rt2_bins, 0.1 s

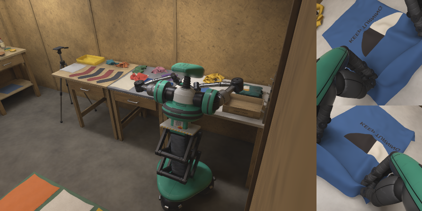R 381 19 40, -6 18 -98, 99 -15 -8, 0, tips 16 36 125, 22 51 126, 5 51 126, -13 47 122, -28 49 109. L 441 158 40, -17 -8 -98, -77 64 8, 0, tips 15 -45 123, 22 -53 127, 4 -52 126, -12 -47 122, -28 -49 110. Base. Camera -1394 -602 1164, 73 42 -53, 47 -88 -5

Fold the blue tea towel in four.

0 126 129 126 128 129 128 255 128 128 128 128 128 128 128 128 128 128 128 128 128 128 128 126 129 126 128 129 128 255 128 128 128 128 128 128 128 128 128 128 128 128 128 128 128 128 128 128
